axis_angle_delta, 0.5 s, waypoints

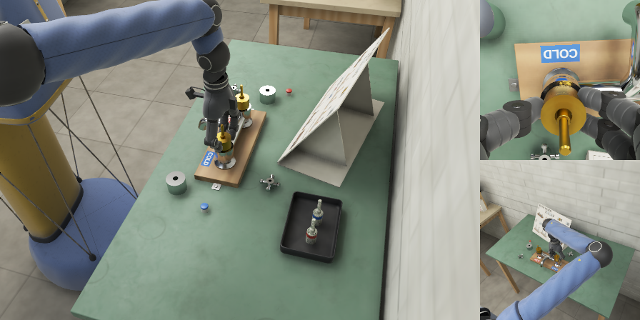R 740 -177 112, 1 1 -100, 20 98 1, 32, tips 0 -27 176, 15 27 177, -15 28 178. Base. Camera 977 -978 894, -16 68 -72, 98 20 -3

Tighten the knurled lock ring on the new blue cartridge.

position: -0.2 0.1 0.1; rotation: 0.00 0.02 -1.00 23.0; gripper: 1.6; thumb: 0.0 2.5 -1.0; index: 0.0 -1.8 -0.6; middle: 0.0 -2.1 -0.7
base: 0.0 0.0 0.0
